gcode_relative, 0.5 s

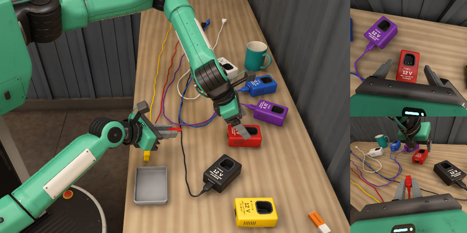R 440 371 96, 23 86 -45, 97 -26 0, 18. L 567 563 73, 41 36 -84, 66 -75 0, 90. Camera 928 -131 795, -50 54 -68, 73 68 0

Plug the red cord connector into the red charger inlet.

T1 G91 G1 X0.0 Y0.0 Z0.0 A0.0 B0.0 C0.0 S0.2
T2 G91 G1 X23.6 Y19.2 Z-45.4 A0.1 B-0.1 C-0.5 S90.1
